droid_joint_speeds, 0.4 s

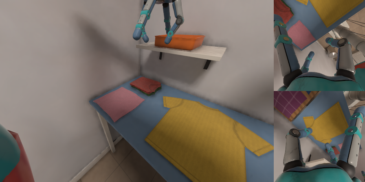R joints 79 65 -61 118 91 -92 -20, 426 -228 1193, 14 1 -99, 0 100 1, 53, tips 0 -33 123, 94 0 111, 0 33 123, -94 0 111. L joints 86 54 -68 109 -82 93 -17, 424 168 1192, 0 0 -100, 0 -100 0, 48, tips 0 31 123, 96 0 109, 0 -31 123, -97 0 108. Torso joints 606. Base. Head 34 35. Camera 153 48 1218, 67 47 -57, 57 -82 0

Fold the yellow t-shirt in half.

[-0.01, 0.04, 0.01, 0.04, 0.01, 0.01, 0.00, 0.58, 0.000, 0.000, 0.000, 0.000, 0.000, 0.000, 0.000, 0.000, 0.000, 0.000, 0.000, 0.000, 0.01, -0.01, 0.00, 0.02, 0.00, 0.00, 0.03, 0.62, 0.000, 0.000, 0.000, 0.000, 0.000, 0.000, 0.000, 0.000, 0.000, 0.000, 0.000, 0.000, 0.000, 0.130, 0.003, -0.054, 0.00, 0.00]
